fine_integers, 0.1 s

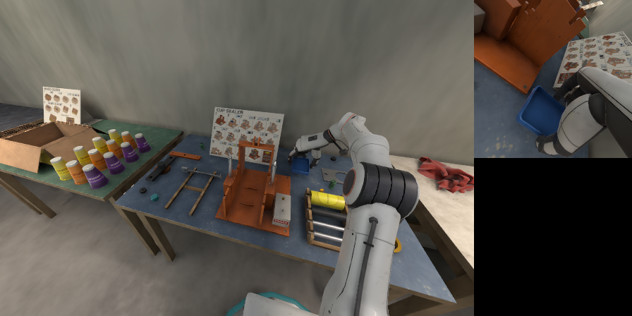R 756 18 66, 17 -1 -99, 7 100 0, 55, tips 22 15 177, 22 120 178, 9 62 91, -14 59 81, -31 58 73. Base. Head 15 37. Camera 26 179 606, 77 21 -60, 26 -97 0
75602,1758,6620,1053,29694,-90,5484,2156,1483,17672,2170,11981,17792,895,6212,9114,-1371,5864,8086,-3080,5849,7343,0,0,0,2638,6464

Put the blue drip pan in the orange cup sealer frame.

74729,1632,9445,2098,29648,-189,4050,2237,2772,17585,2252,10733,17733,894,6412,8873,-1427,5973,7968,-3056,5895,7242,19,-1,3,2638,6464
